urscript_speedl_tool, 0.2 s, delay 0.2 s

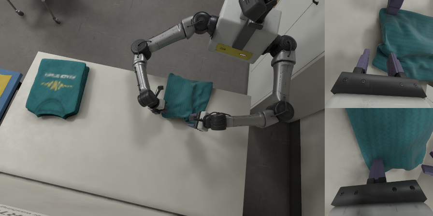R 52 1118 386, 57 82 -9, 81 -58 -12, 0. L 203 1063 306, -56 79 26, 27 -11 95, 46. Base. Camera 1138, 3 94 34, 100 -3 0

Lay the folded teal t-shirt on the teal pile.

speedl(in_tool([0.000, 0.000, 0.000, 0.00, 0.00, 0.00]), a=5) # right
rq_move(255) # right
speedl(in_tool([-0.008, -0.002, 0.008, -0.02, 0.00, 0.04]), a=5) # left
rq_move(131) # left
set_base([0.000, 0.000, 0.00])
